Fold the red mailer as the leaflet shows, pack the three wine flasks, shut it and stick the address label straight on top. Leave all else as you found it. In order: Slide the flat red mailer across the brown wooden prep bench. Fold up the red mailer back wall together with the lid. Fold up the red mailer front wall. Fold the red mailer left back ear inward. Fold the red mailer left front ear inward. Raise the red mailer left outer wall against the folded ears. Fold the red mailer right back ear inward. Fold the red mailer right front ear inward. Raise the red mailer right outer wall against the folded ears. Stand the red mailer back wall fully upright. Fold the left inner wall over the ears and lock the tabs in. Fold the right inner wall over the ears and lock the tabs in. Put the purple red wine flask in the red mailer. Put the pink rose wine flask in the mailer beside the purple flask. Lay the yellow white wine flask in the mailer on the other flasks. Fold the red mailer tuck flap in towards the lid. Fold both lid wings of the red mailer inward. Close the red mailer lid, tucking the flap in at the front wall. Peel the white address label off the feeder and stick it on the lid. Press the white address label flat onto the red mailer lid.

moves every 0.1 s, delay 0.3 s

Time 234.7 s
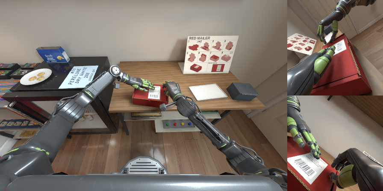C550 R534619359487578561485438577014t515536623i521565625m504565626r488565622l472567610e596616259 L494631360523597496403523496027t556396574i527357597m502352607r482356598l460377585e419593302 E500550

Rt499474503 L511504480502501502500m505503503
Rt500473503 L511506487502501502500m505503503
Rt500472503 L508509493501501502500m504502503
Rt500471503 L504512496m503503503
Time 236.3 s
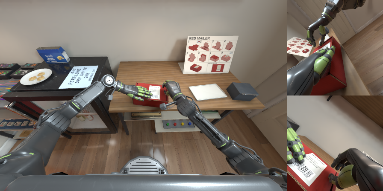C550 R534618360487577562486437576018t516532623i521565625m504565626r488565622l472567610e596617259 L485634349524597500403524499031t556396574i527357597m506345600r483354596l460377585e406597293 E500550

L505494509497499504500i500498496m497509509r499504504
L513497512i500496494r499498499
L521501514m496506505r500496496
L526504514m496503502r500496496
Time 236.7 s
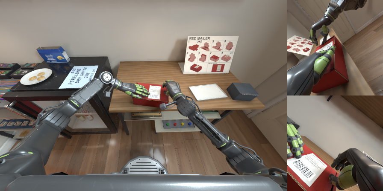C550 R534618360488578562485437576018t515532623i521565625m504565626r488565622l472567610e596617259 L485631352522597497403522498025t556396574i526360602m506351607r482360602l460377585e408595296 E500550

Rt499464501 L526505514499499502500m496502501
L524505513m496503503
L520505511m497504504
L514507507m497504504
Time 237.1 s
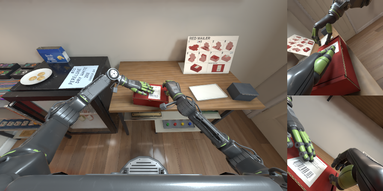C550 R534618360488578562485437576019t515532623i521565625m504565626r488565622l472567610e596616259 L495631358523597496403523497026t556396574i526359601m505351606r482355598l460377585e418594301 E500550

L508509504m497503503
L504512502e506498503
Rt499463501 L501515501499500503500i500497496m497504505
L494514501m497505506
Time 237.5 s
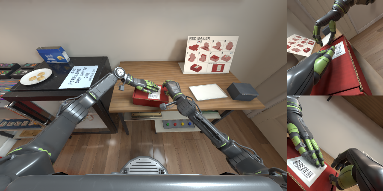C550 R534618360488578562485437576019t515531623i521565625m504565626r488565622l472567610e596616259 L501632361523597497403523497028t556396574i526359600m504347602r482355597l460377585e425593304 E500550

L487511502i500499497r499501501
L482509503i500503503r500503504
L477508503i500501499r500505505
L475507503i499504502m498509510r499504505
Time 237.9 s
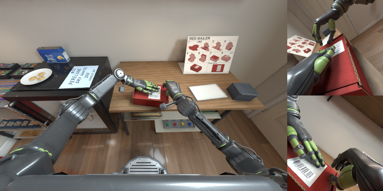C550 R534618360487577562485437576019t516531623i521565625m504565626r488565622l472567610e596617259 L499634362526597497403526499032t556396574i527355596m504343598r483352593l460377585e425594304 E500550

R499513497 L475508503i499501499m499509511r499505505
Rt496463501 L476507503i499502500m499510512r499505506
L477506502i499503502m499510512r499506507
L481502502i500502501m500511512
